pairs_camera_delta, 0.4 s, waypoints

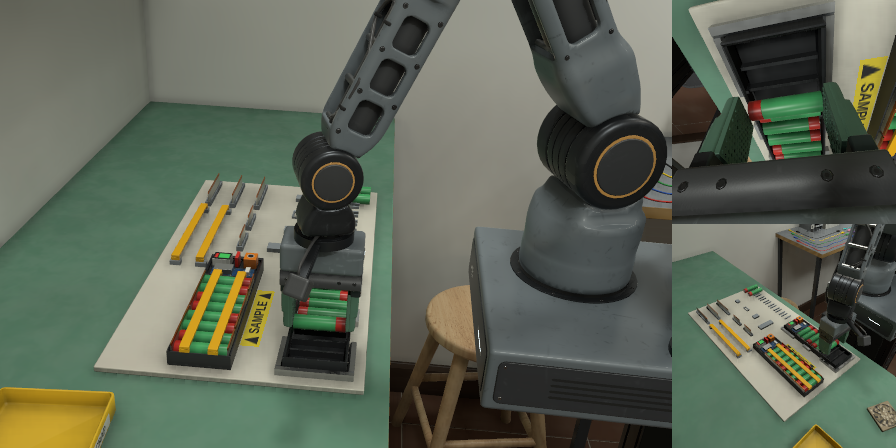R -19 108 893, -5 89 45, -100 -8 4, 64. Base. Camera 559, 5 -89 -45

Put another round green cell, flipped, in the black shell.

position x=+0 y=+4 z=+2 rotation rx=+0.0 ry=+0.2 rz=+0.1 grip=-10 | base forward=+0 left=+0 turn_left=+0.0
